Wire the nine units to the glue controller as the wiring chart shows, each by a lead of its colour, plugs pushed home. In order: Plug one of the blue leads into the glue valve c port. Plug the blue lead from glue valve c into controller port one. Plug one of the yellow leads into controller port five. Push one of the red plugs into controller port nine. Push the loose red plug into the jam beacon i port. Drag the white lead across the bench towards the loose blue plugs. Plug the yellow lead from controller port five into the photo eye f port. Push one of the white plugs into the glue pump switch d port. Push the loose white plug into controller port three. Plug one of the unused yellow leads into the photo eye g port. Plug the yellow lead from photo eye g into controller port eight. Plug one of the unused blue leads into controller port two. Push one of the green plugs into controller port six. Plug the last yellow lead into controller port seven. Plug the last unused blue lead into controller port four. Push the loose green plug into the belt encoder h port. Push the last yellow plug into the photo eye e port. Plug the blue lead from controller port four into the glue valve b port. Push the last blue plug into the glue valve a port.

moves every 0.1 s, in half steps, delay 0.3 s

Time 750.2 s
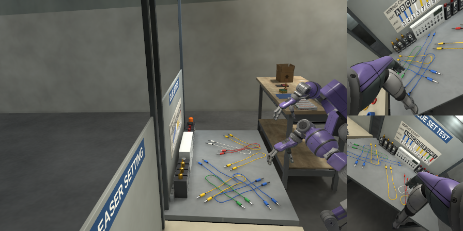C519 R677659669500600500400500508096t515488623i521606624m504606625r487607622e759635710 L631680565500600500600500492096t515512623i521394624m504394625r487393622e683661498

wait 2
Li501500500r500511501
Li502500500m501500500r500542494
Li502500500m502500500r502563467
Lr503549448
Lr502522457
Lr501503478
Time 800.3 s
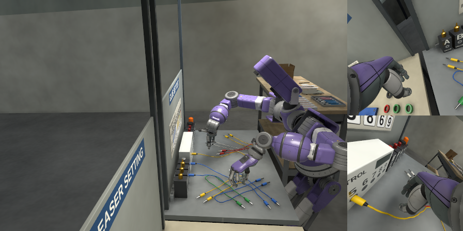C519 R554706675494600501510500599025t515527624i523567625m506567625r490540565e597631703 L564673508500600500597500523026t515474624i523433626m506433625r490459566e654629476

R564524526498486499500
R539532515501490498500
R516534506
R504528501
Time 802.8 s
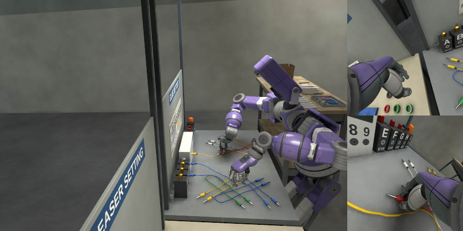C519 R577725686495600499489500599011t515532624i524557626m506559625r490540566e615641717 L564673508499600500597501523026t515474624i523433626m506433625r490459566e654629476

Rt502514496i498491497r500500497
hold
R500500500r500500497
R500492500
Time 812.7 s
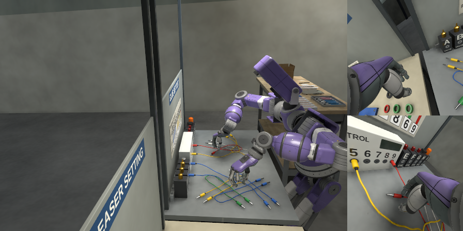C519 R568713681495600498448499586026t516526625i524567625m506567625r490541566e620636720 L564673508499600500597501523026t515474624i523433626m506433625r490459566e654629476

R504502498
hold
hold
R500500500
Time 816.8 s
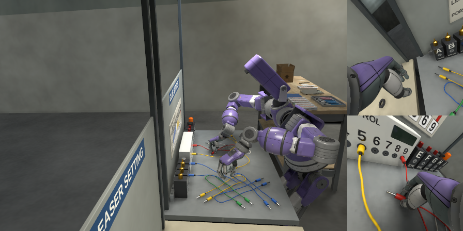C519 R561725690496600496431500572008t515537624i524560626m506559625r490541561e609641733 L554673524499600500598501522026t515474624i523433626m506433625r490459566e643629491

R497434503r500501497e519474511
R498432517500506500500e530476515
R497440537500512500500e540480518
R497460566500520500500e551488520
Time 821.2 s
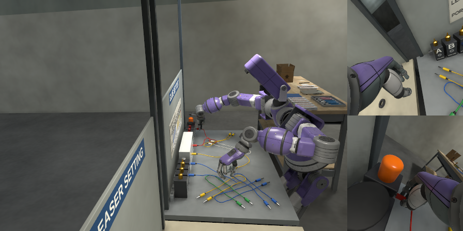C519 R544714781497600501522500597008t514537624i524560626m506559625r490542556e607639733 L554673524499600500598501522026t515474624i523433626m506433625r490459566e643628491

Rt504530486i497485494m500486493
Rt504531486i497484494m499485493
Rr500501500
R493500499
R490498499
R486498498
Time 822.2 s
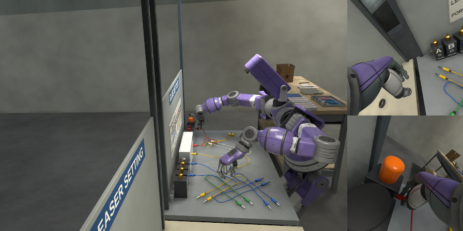C519 R544714782497600501523500597006t513538624i524560625m505558626r490543556e606639732 L554673524499600500598501522026t515474624i523433626m506433625r490459566e643628491

R474498496
R477500499
R479500497
hold
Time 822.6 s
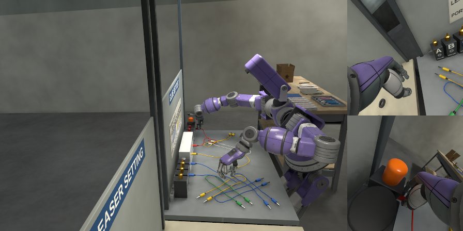C519 R541713782497600501523500597006t512538624i524560626m504559626r490543556e603640730 L554673525499600500598501522026t515474624i523433626m506433625r490459566e643628491

hold
R488500495
R493500496
R497500495
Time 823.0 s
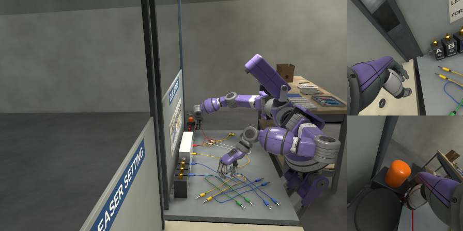C519 R540714782498600501523499597006t511538624i524560625m504559626r490543556e601641728 L554673524499600500598501522026t515474624i523433626m506433625r490459566e643628491

R500500494
hold
hold
R500500500500500500500
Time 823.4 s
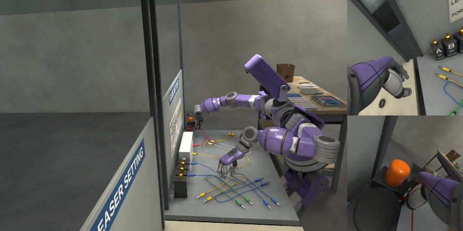C519 R541714782497600501523500597006t512538624i524560626m505559626r490543556e602640729 L554673525499600500598501522026t515474624i523433626m506433625r490459566e643628491

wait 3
Rt506531486m500485492
R498500499t505527488i497486495m501487493r500499501
Rt504512495i498493497m501494496r500498504
R500498497t502497499i499501499m502503499r500498507
Rt502492500i499503500m500505500r500500507
R498498499t502491501i499503500m501505500r500499506
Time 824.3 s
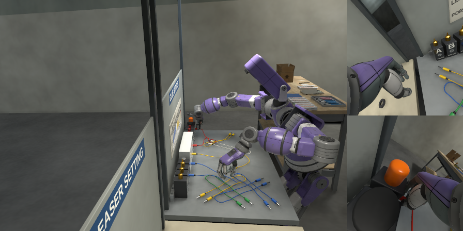C519 R541714782497600501523500597006t513538624i524560626m505559626r490543556e603640730 L554673524499600500598501522026t515474624i523433626m506433625r490459566e643628491

hold
Rt500498500m500501500
hold
R503496500i500499500m500499500
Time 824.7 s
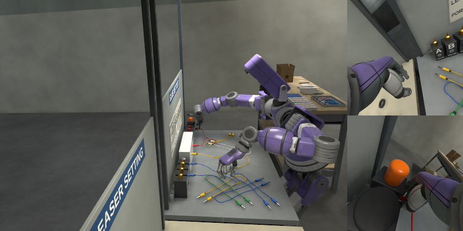C519 R541713781497600501522500597017t515531624i523564626m506564625r490541564e603640730 L554673525499600500598501522026t515474624i523433626m506433625r490459566e643628491

R506486500
R512474495497494500500
R519464487497482500500t500499500i501501500m500501500
R521468473493464499500t500497500i501504500m500504500
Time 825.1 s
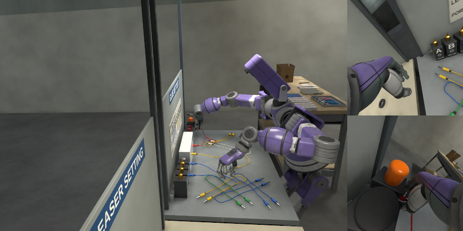C519 R541713781497600501523500597020t515529624i523564625m506564625r490540566e603640730 L554673524499600500598501522026t515474624i523433626m506433625r490459566e643628491

R517482459489444498500
R513496445485426495500i500502500m500502500
R511502435485414493500
R512506431487408491500
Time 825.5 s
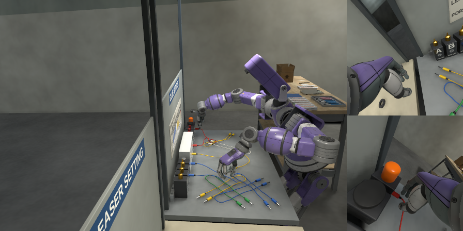C519 R544706777497600497503503600024t515528624i524566625m507566625r490540566e614635736 L554673524499600500598501522026t515474624i523433626m506433625r490459566e643628491

R513508429488406490500
R512508431491410489500
R513508427491408489500
R516508426493408489500
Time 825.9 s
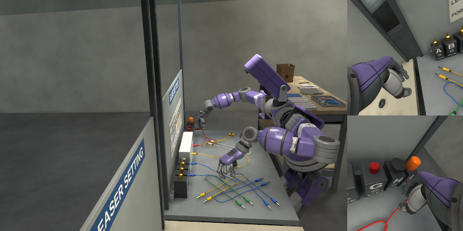C519 R548707763508599489443514581026t515527624i524567625m507567625r490540566e629634742 L554673524499600500598501522026t515474624i523433626m506433625r490459566e643628491

R518508426497410492500
R518506426498412493500
R521508426500412494500
R523508424500412494500
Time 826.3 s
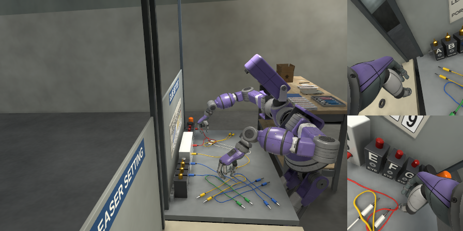C519 R551708747522597496406523526026t515527624i524567625m507567625r490540566e635634743 L554673524499600500598501522026t515474624i523433626m506433625r490459566e643628491

R525508424498412496500
R528510424497412497500
R528510427498414499500
R530508425497414500500
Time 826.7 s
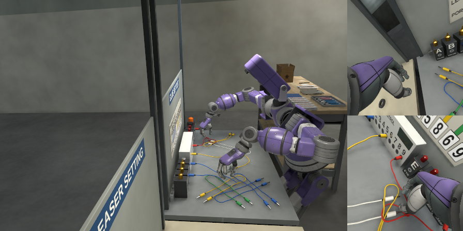C519 R556709731523596513411526463026t515527624i524567625m507567625r490540566e636634743 L554673524499600500598501522026t515474624i523433626m506433625r490459566e643628491

R532508425496414499500
R534510426494416498500e471500497
R534508426491416498500e467496495
R534506429491418498500e462496492
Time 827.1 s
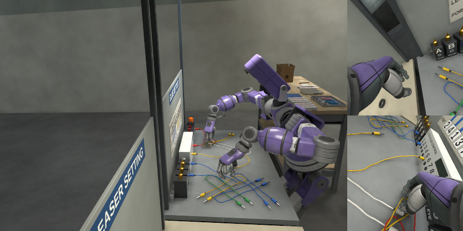C519 R562711716511597523451526416026t515527624i524567625m507567625r490540566e634635743 L554673524499600500598501522026t515474624i523433626m506433625r490459566e643628491

R536508431491418495500
R536508431490420494500
R536510431489420491500
R537508432491420489500
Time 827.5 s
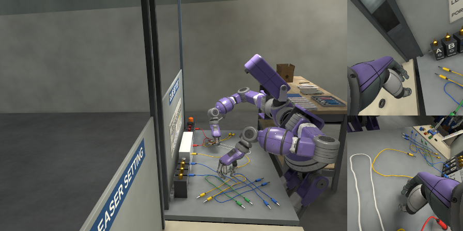C519 R569712700498598521511521403026t515527624i524567625m507567625r490540566e627635741 L554673524499600500598501522026t515474624i523433626m506433625r490459566e643628491

R540508429490418487500e425508465
R535508435492426485500e424506459
R531508442495436485500e427506456
R525506456496450489500
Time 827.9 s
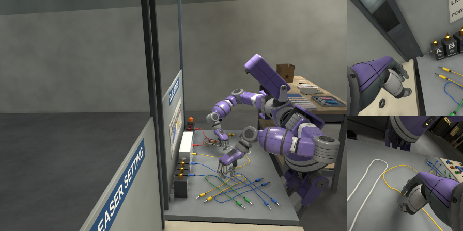C519 R577714684494599511567512427026t515527624i524567625m507567625r490540566e615636737 L554673525499600500598501522026t515474624i523433626m506433625r490459566e643628491

R516504469498468493500
R509500484500484494500
R504500495500494497500
R500500500
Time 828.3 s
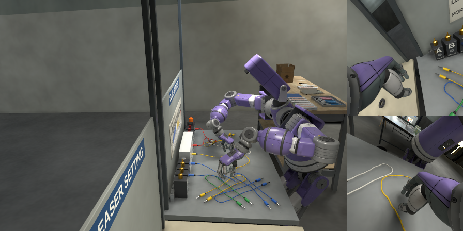C519 R584716673500600506593502463026t515527624i524567625m507567625r490540566e600637728 L554673524500600500598501522026t515474624i523433626m506433625r490459566e643629491

hold
hold
B495500496
B483501486
B467503473
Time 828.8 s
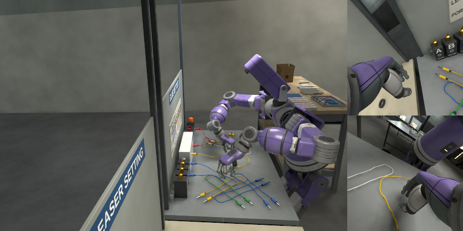C519 R585716671501600505594501467026t515527624i524567625m507567625r490540566e598638726 L554673525499600500598501522026t515474624i523433626m506433625r490459566e643629491

B455504462
B449505458
B453504461
B463503468
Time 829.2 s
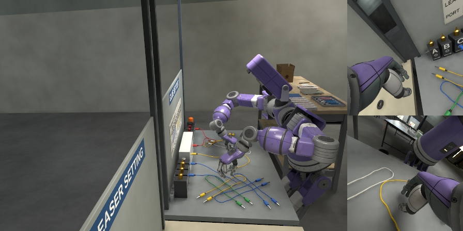C519 R593716674502600505593500463026t515527624i524567625m507567625r490540566e609638729 L556673529500600500598500518026t515474624i523433626m506433625r490459566e645628492

B477502479
hold
hold
hold
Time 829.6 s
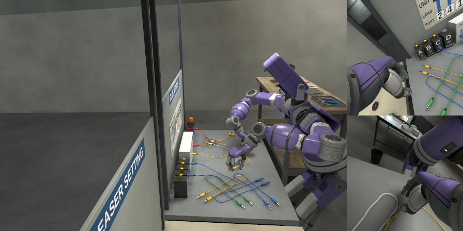C519 R622716681502600505588501452026t515527624i524567625m507567625r490540566e643638733 L568672541499600500600501506026t515474624i523433626m506433625r490459566e651629494

hold
hold
hold
hold
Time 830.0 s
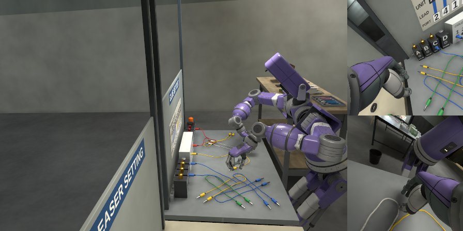C519 R623716681502600505587500451026t515527624i524567625m507567625r490540566e646638733 L568673542500600500600500505026t515474624i523433626m506433625r490459566e651629494

R508516512500498500500
R515530523498496499500
R515536523
R510534513500498500500t500502500i500497500m500497500
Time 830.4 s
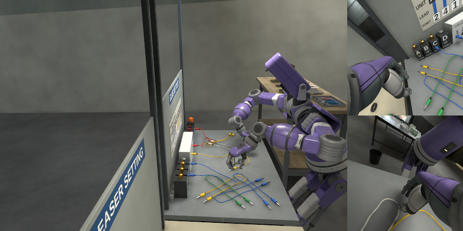C519 R624716681502600505587501451026t515527624i524567625m507567625r490540566e646638733 L568673542499600500600501505026t515474624i523433626m506433625r490459566e651629494

R505526507t500504500i500495500m500495500
R502516501t500504500i500495500m500495500
R500508500t500504500i500494500m500495500
R500506500t500503500i500494500m500495500
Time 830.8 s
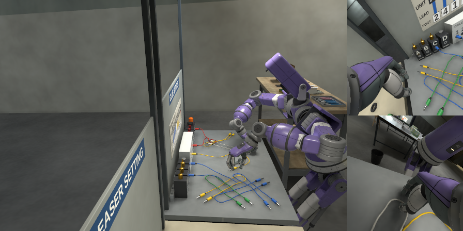C519 R626723686503600505588500453025t515527624i524567625m507567625r490540566e648641734 L569673542499600500600501505026t515474624i523433626m506433625r490459566e651629494

Rt500503500i500494500m500495500
Rt500503500i500494499m500496500
Rt499504500i499493499m500495500
Rt499504500i499493499m500496500
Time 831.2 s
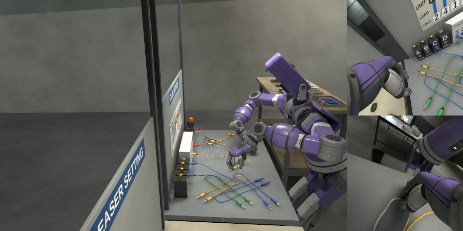C519 R627725686503600505588500453013t515532624i524559626m507560625r490540566e648642734 L569673542499600500600501505026t515474624i523433626m506433625r490459566e651629494

Rt499504500i500496500m500496500
Rt499504500i500496500m500496501
Rt500505500i500496500m500496501
Rt499506500i500496499m500495500
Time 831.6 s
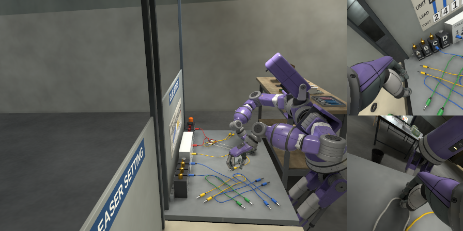C519 R627725686503600505588500453003t516535624i524552625m507554625r490540566e648642734 L568673542499600500600501505026t515474624i523433626m506433625r490459566e651629494

Rt500506500m500495500
Rt500508499
Rt500508499
Rt500509497i498497499m499496498
